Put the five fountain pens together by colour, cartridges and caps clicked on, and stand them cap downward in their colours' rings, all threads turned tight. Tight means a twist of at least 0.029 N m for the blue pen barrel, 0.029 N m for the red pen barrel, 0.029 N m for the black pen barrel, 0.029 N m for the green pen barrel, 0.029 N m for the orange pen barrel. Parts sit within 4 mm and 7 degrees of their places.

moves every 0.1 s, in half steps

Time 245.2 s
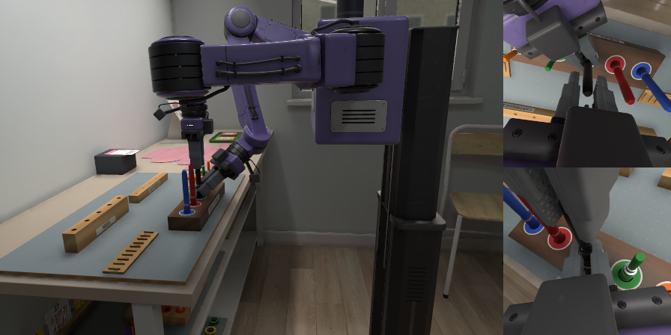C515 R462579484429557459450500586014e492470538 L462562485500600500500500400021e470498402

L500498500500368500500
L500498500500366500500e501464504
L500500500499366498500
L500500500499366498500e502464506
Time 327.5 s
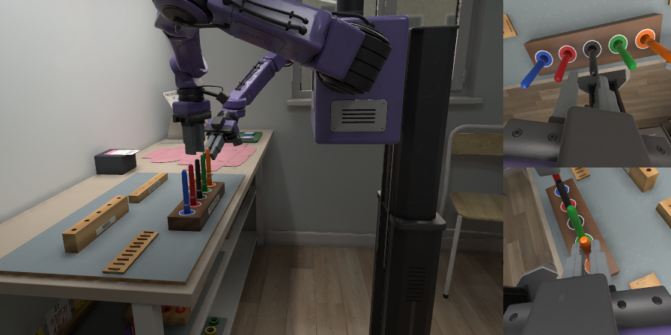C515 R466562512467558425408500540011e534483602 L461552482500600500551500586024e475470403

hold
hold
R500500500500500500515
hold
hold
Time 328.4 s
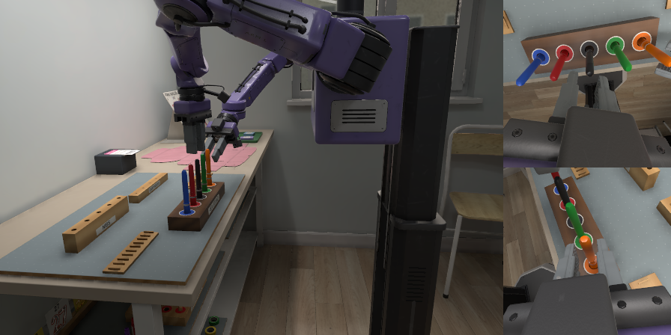C515 R466564511467558425408500540026e534484602 L462551484500600500545500589024e475469405

R499558498 L515492595500452500500e503484596
R500564500 L519490619500450500500e508490614
R499566498498500501500 L520492628500450500500e515498624
R499558498 L519502612500448500500e519502612
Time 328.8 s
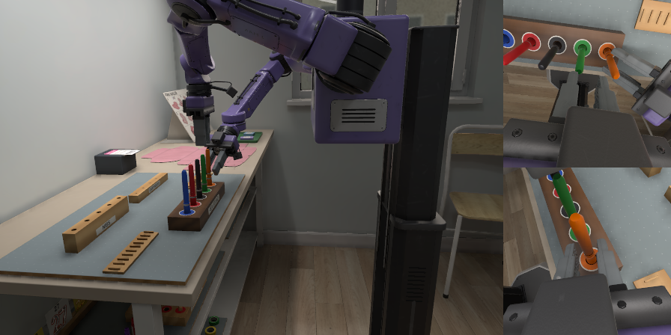C515 R466575511467557425408500540026e531492601 L465550503501600500517500598024e476467422

R499544498 L512516580501448502500e517504584
R502528499 L508524545501438502500e516498554
L502520518501424502500e517488532
L501508504503408501500e522474522
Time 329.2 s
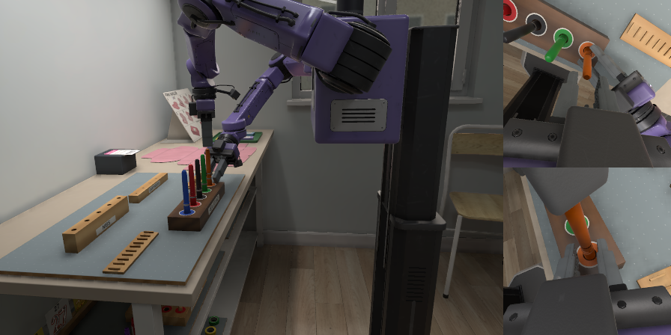C515 R466579511467557425408500540026e530497601 L466553511500600499480501598024e479467435

L500500500502398499500e525466520
L500498500500394500500
L500500500500394500500e529466522
L500500500500414500500
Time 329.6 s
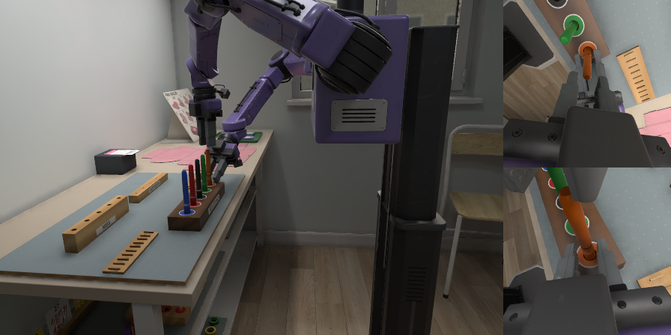C515 R466579511467557425408500540026e530497601 L466553512500600500428500569024e484461438

L499500498500446500500
hold
hold
hold
hold
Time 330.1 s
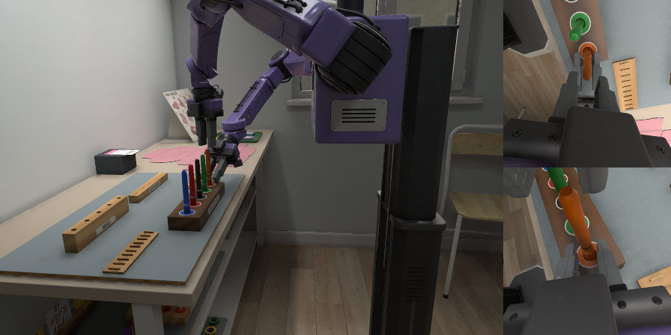C515 R466579511467557425408500540026e530497601 L466553511500600500417500556024e486459440

R500500500500500500474 L502510499
L502520499
L502532499
L500534500
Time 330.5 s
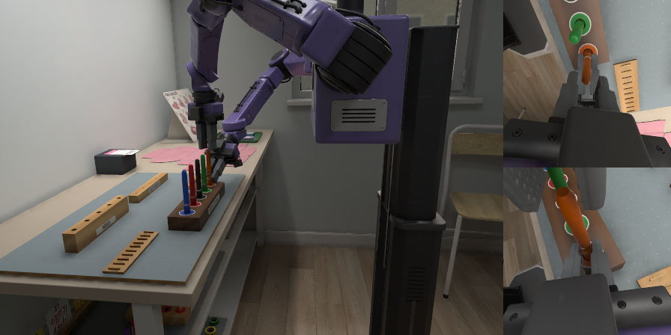C515 R466579511467557425408500540014e530497601 L466556511500600500418500557024e485460440

L500534500
L499530498e491518504
L499520498
hold
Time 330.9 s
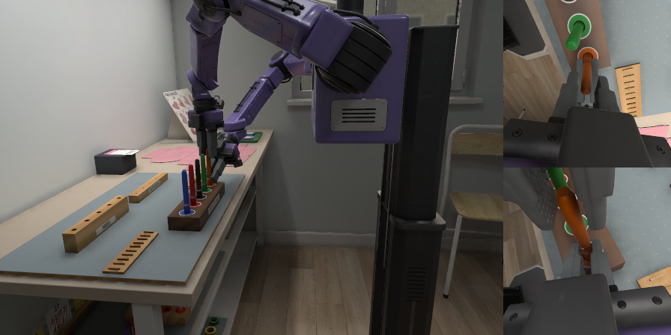C515 R466579511467557425408500540014e530498601 L466561511500600500418500557024e484463441

hold
L500500500500500500482
hold
hold
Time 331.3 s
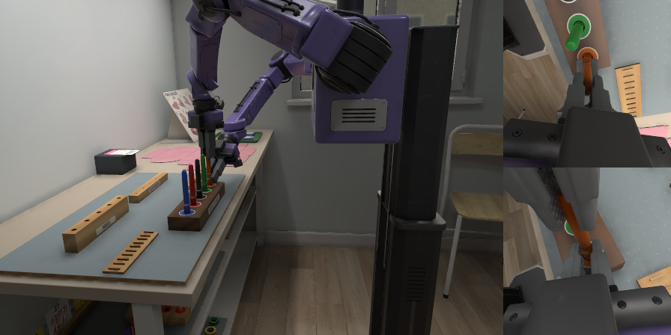C515 R466579511467557425408500540014e530498601 L466561511500600500418500557011e484463441

hold
L500500500500508500500
L500500500500544500500
L500500500500588500500e477526479
L500500500500622500500
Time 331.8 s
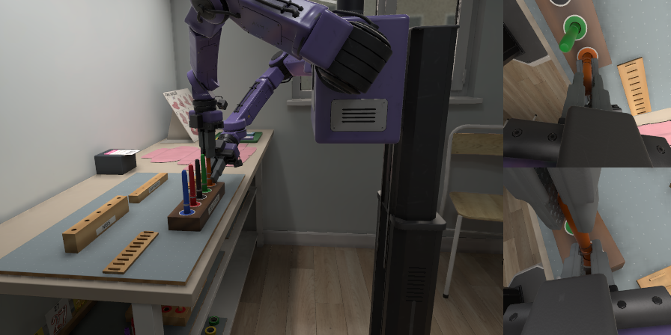C515 R466579511467557425408500540014e530498601 L466561511500600500430500572011e483464441

L500500500502634499500e465546468
L500500500502638499500
L500500500502638499500e469550470
L500500500500638500500
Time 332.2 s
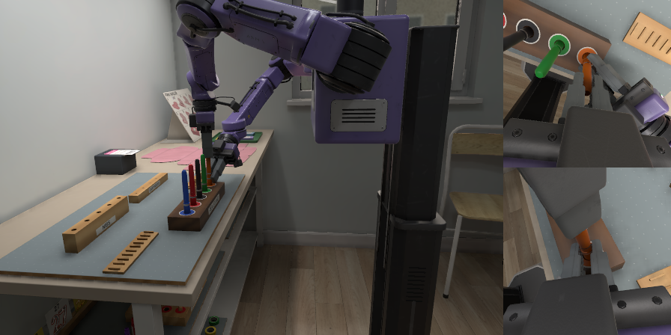C515 R466579511467557425408500540014e530497601 L466561511500600500502500600011e478472436

L500500500500638500500e475552476
L500500500500638500500
L500500500502638499500e480552477
L500500500502640499500
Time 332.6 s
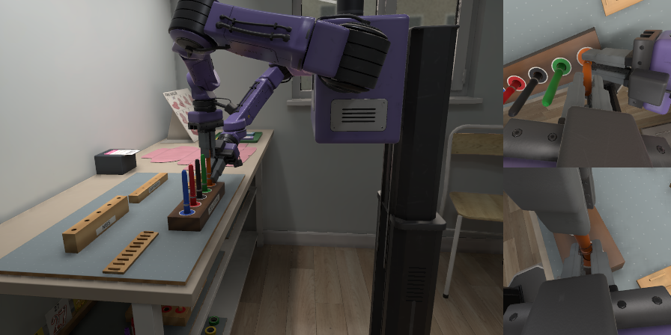C515 R466579511467557425408500540014e530497601 L466561511500600500573500569011e474480432

L500500500500640500500e486550483
L500500500500640500500
L500500500500638500500e490552488
L500500500500638500500
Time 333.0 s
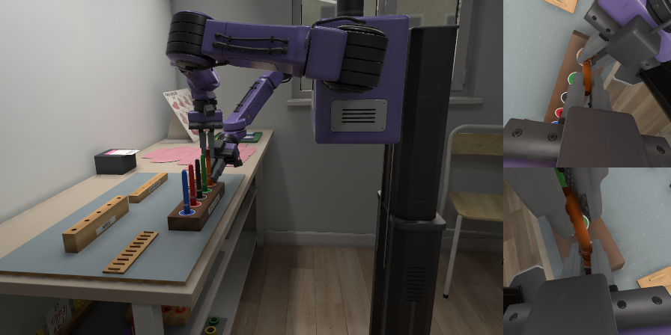C515 R466579511467557425408500540014e530497601 L466561511500600500600500495011e472488430

L500502500500638500500e494548487
L500500500500638500500
L500500500502640499500e496544493
L500500500502640499500e498546494
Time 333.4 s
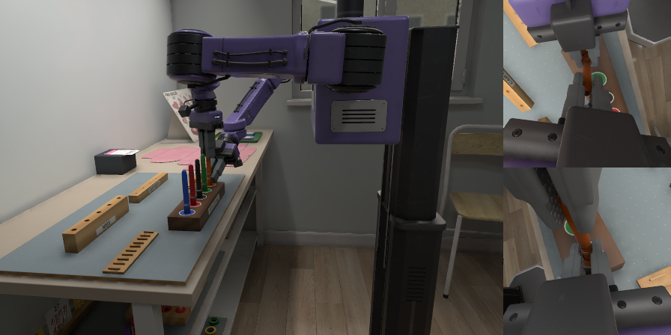C515 R466579511467557425408500540014e530498601 L466561511500600500567499425011e471495429

L500500500502640499500
L500500500501638502500e501546494
L500502500501638502500
L500502500501638502500e503546498
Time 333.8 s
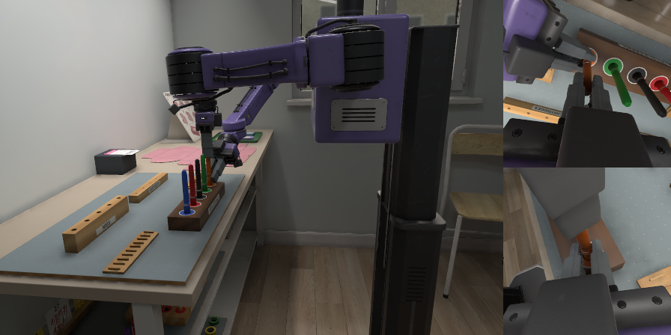C515 R466579511467557425408500540014e530497601 L466561511500600500493500400011e471502428

L500500500502640499500
L500500500500640500500e506544498
L500502500500640500500
L500502500500638500500e508542502
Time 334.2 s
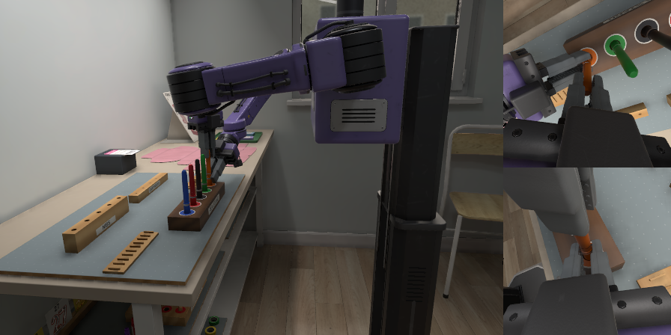C515 R466579511467557425408500540014e530497601 L466561511500600500423500436011e472509428

L500502500500638500500
L500502500502638499500e509540503
L500502500502636499500
L500502500500616500500e511534505
